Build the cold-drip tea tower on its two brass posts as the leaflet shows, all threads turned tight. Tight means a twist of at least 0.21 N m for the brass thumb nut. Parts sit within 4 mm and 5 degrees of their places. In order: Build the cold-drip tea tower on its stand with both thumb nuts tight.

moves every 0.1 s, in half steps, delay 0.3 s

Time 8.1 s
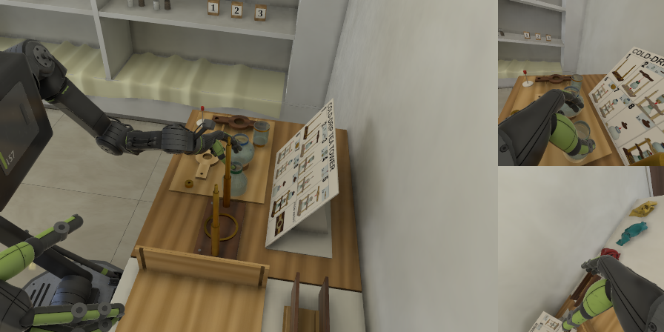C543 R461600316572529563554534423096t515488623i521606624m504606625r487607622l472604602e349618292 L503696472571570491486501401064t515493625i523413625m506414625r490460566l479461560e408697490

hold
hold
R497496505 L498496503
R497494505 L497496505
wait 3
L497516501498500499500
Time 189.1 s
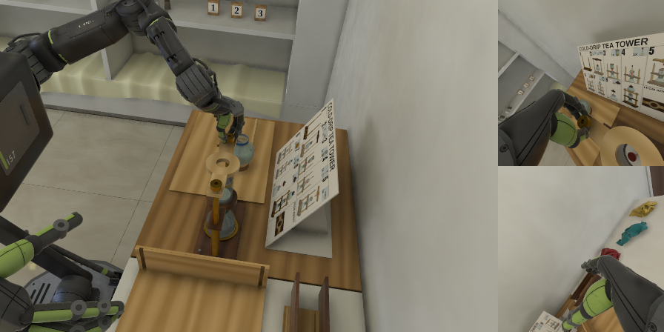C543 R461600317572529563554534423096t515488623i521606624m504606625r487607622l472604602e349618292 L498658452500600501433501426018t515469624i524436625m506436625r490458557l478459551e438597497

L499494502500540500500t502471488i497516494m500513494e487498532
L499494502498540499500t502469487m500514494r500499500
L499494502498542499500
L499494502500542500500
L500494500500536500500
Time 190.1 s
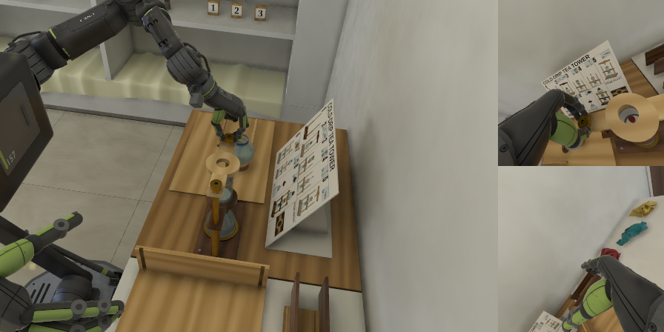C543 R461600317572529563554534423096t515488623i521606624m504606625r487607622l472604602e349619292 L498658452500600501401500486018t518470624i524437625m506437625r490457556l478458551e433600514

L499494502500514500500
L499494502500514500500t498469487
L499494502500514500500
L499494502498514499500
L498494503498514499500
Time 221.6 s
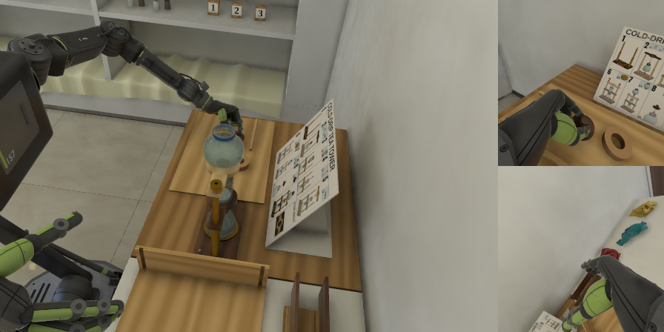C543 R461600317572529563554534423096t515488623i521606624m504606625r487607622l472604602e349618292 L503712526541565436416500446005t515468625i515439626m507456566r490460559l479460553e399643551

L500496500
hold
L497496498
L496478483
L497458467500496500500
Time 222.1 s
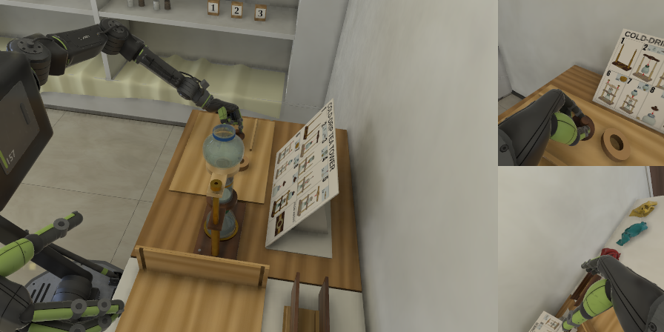C543 R461600317572529563554534423096t515488623i521606624m504606625r487607622l472604602e349618292 L503712526541565436416500446005t515468625i515439626m507456565r490458558l478459553e399642551

L494436449500494500500e472498511
L490424437500496500500t501491497i501509497e479484510
L491414433498496499500t501490497i502511497m500499499r500500499
L492418431498494499500t501488496i502512496m500499498r500500498l500499499
L492418431500494500500t501487496i502513495
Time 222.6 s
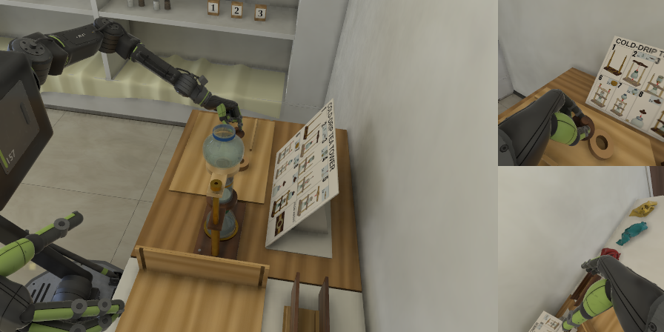C543 R461600317572529563554534423096t515488623i521606624m504606625r487607622l472604602e349618292 L502699516543565437417500444005t515467625i515439626m507456565r490458558l478459553e394641553

L492418431500496500500t502485496i503515495r500499498
L492416431498496499500t502484495i503516495m500500499
L491416433498494499500
L491416433500494500500
L491416433499496502500i502516494
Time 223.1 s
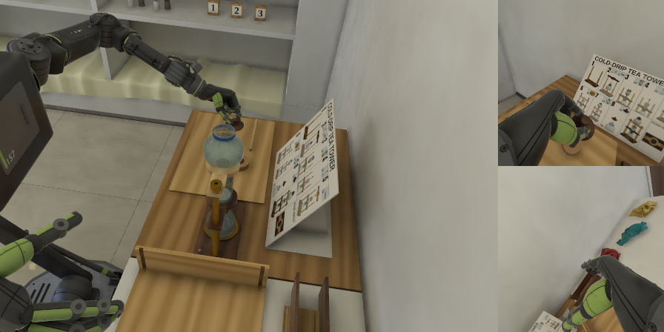C543 R461600317572529563554534423096t515488623i521606624m504606625r487607622l472604602e349618292 L500679499546565439420500440005t515467625i516440626m507455563r490457556l478458551e394638554

L492418434497496501500e546484480
L492418434498496499500e551480476
L492418431500494500500t502487496i501514495l500500499e562480466
L490418430500494500500t502488497i501512496e566478459
Re500498500 L490422427500494500500t502493498i501508498e565472454
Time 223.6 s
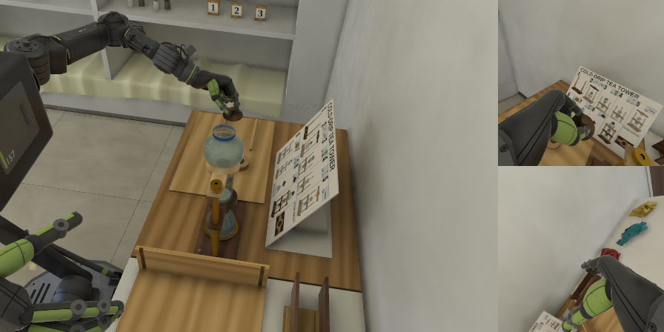C543 R461600317572529563554534423096t515488623i521606624m504606625r487607622l472604602e349618292 L499656480549564441424499435005t515467624i516440626m507455563r490457556l478458551e404635550

L491424425500494500500t501491497i501509497l501500501e568468446
L491430421498494499500t501492498i501508498m500500501r500500501e567466439
L489438417497494501500m500500502r500501502e566460426
L486448413499494502500l500501501
L488460411500494500500
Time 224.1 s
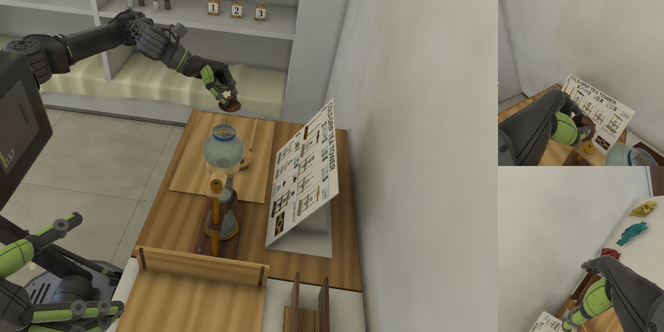C543 R461600317572529563554534423096t515488623i521606624m504606625r487607622l472604602e349618292 L497635460553564444428499431005t516468625i515440626m507455563r490457556l478458551e421628538

L489472420
L490488434498496499500
L492498452e522488450
L494502468500498500500e514492466
L495506485e507496481
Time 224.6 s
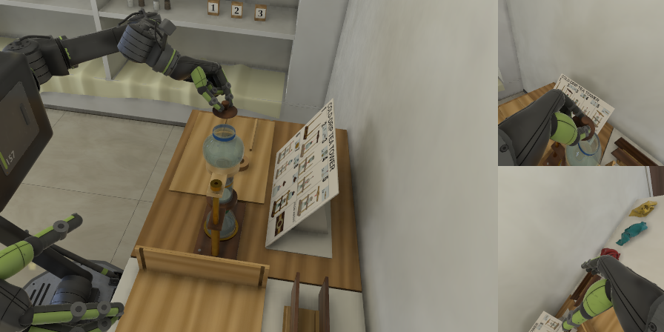C543 R461600316572529563554534423096t515488623i521606624m504606625r487607622l472604602e349618292 L494624435556564447432499427006t516468625i515439626m507455565r490458558l478459552e439619513

L496508495
L499506502
L498504503
hold
hold
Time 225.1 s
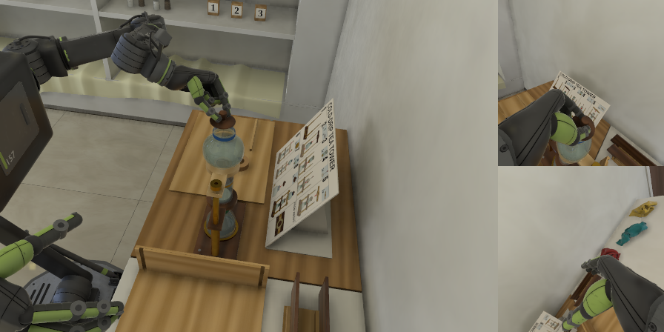C543 R461600317572529563554534423096t515488623i521606624m504606625r487607622l472604602e349618292 L493626430556564448432499426006t516468625i515439626m507455565r490458558l478459552e441618509

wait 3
L497498505
hold
hold
L498498503
hold
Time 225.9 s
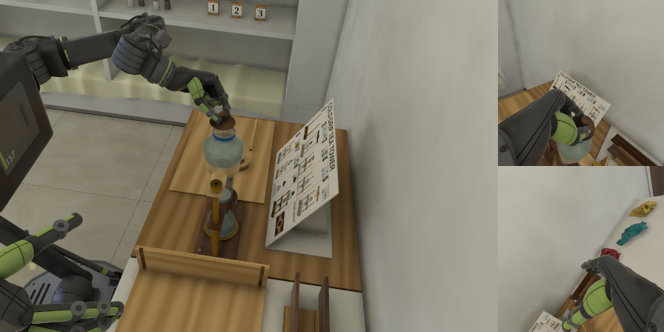C543 R461600317572529563554534423096t515488623i521606624m504606625r487607622l472604602e349618292 L493627431556564448432499426006t516468625i515439626m507455565r490458558l478459552e441618509

L498500503
L500506504501500498500
L501514506502500497500
L501514506502500497500
L501506503
L499502502t499492498
L497502501
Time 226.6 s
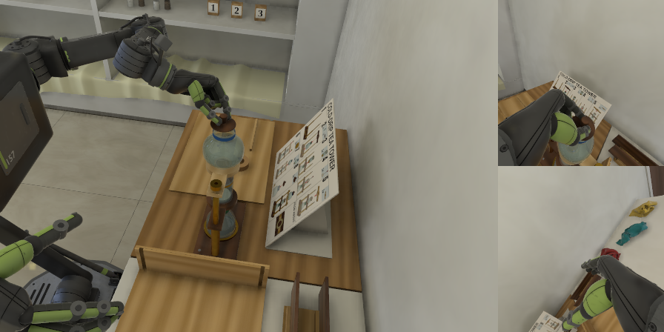C543 R461600317572529563554534423096t515488623i521606624m504606625r487607622l472604602e349618292 L494629431557564448432501426006t516468625i515439626m507455565r490458558l478459552e441620510

L496500502
hold
hold
hold
L498498503498500499500
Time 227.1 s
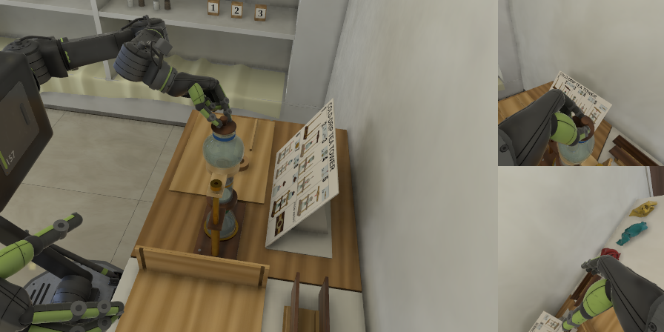C543 R461600317572529563554534423096t515488623i521606624m504606625r487607622l472604602e349618292 L494630431557564448432501426006t515468625i515439626m507455565r490458558l478459552e441620510

L499500502496500500500t502492498
L499502502494500501500
L498506503
L496508502
L496508502
L499508502
L499510502
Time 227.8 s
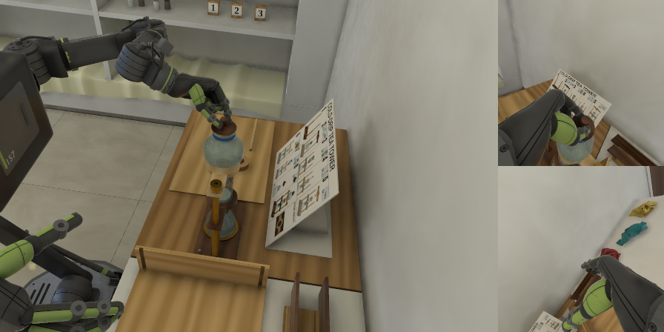C543 R461600317572529563554534423096t515488623i521606624m504606625r487607622l472604602e349618292 L494631431557563447432499426006t516468625i515439626m507455565r490458558l478459552e441622511

L496508502
L498498503500500500500t500491498i501509497
Lt500490497i501511496r500500499
L499498502t501489497m500500499r500499499l501499499
hold
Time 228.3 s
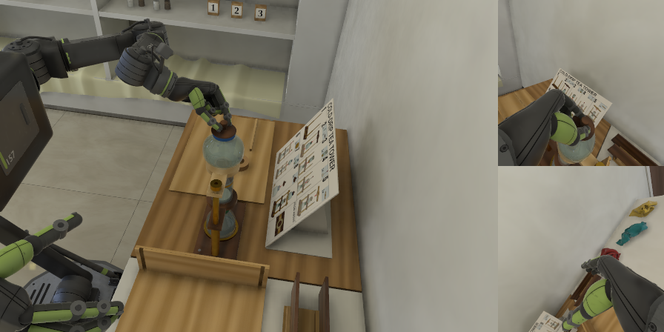C543 R461600317572529563554534423096t515488623i521606624m504606625r487607622l472604602e349618292 L494633431557562447432499426006t516468625i516439626m507455565r490458558l478459552e441623511

Lm500500498r500499499
hold
Lt501490497i501510497
Lt501495499i501505499
Lt500501500i500499500m500500501
Lt500503500i500498500
Lt500504500i499496500
Lt500505500i499495500m500501503r500502502l500501502
Lt500502500m500502504r500501503l500501503
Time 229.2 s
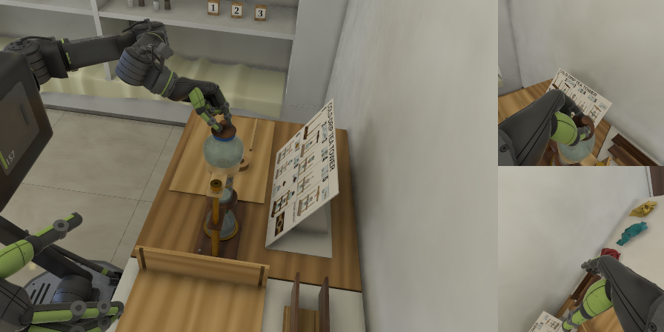C543 R461600317572529563554534423096t515488623i521606624m504606625r487607622l472604602e349618292 L494633431557562447432499426008t515469625i515438626m507455563r490457556l478458551e441623511

Li500498499m500503505r500503504l501503504
Lt500498499i500501499m499500507r500501506l501501505
L494484506t500504500i500496500r500500504l500501504
L488460511r500499503l500500503
L468440513m500499502r500500502
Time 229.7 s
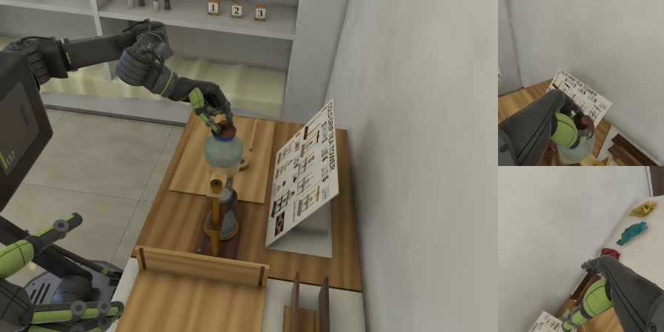C543 R461600317572529563554534423096t515488623i521606624m504606625r487607622l472604602e349618292 L494633431557562447432499426012t515472625i515434625m507458570r490460562l479461556e441623511

L442432508t500502500l500500501
L424438504m500500501r500501501e495456497
L415450503e488442500
L419470508r500500501e479436510
L428492516e473442521
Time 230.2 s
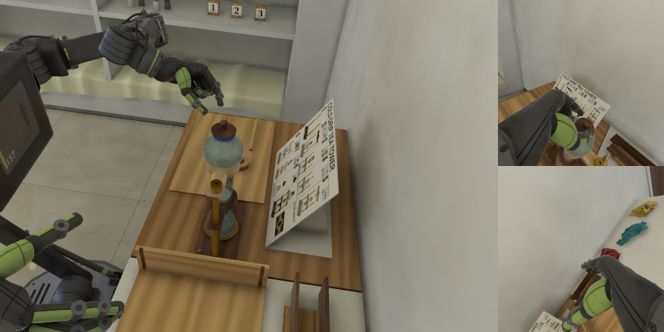C543 R461600317572529563554534423096t515488623i521606624m504606625r487607622l472604602e349618292 L483619433557562447432499426019t515477625i515429626m506456574r490459565l478461559e439615511

L446504518e475458520
L464506515e481472514
L479504510e490486508
Le496494502
hold
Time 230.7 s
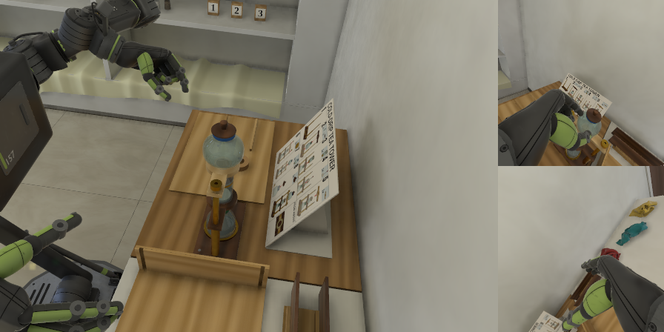C543 R461600317572529563554534423096t515488623i521606624m504606625r487607622l472604602e349619292 L466616436558562447433499426019t515477625i515429626m506456574r490459566l478461559e433602515

hold
hold
hold
hold
hold
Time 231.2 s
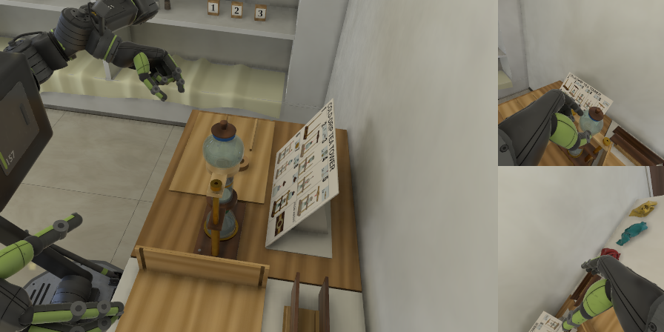C543 R461600317572529563554534423096t515488623i521606624m504606625r487607622l472604602e349619292 L466617436557562447432499426019t515477625i515429626m506456574r490459566l478461559e433601515

hold
hold
hold
hold
hold
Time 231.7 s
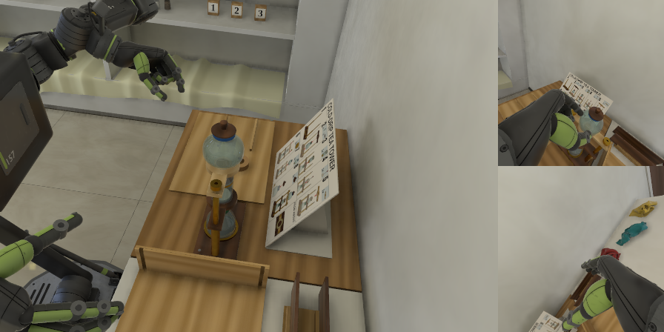C543 R461600317572529563554534423096t515488623i521606624m504606625r487607622l472604602e349619292 L466617436557562447432499426019t515477625i515429626m506456574r490459566l478461559e433601515

done
